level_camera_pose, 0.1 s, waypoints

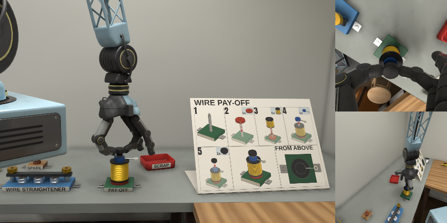R -136 282 895, 2 100 -1, 77 -1 64, 27, tips 0 -27 157, 30 94 176, 0 23 160, -30 95 176. Base. Camera 389, 0 17 99, 100 -3 0
R466570474502600499577499564027t500500500i500500500m500500500r500500500 B500500500

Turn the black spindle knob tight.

R466570474502600499597498524012t500511495m500479490
